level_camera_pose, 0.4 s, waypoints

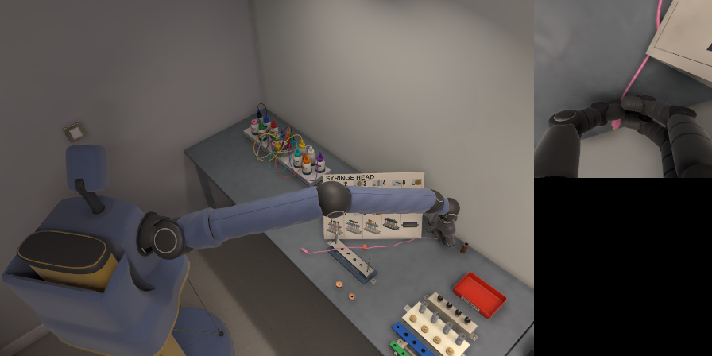R 617 1393 973, 17 97 19, -29 -14 95, 0, tips 0 -8 160, 15 7 159, -15 7 162. Base. Camera 1402, -7 70 71, 99 10 0
R654848493517597519471486595000t500500500i500500500m500500500 B500500500

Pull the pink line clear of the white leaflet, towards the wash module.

R658848492518597519470487594000t500521482i500480490m500480486
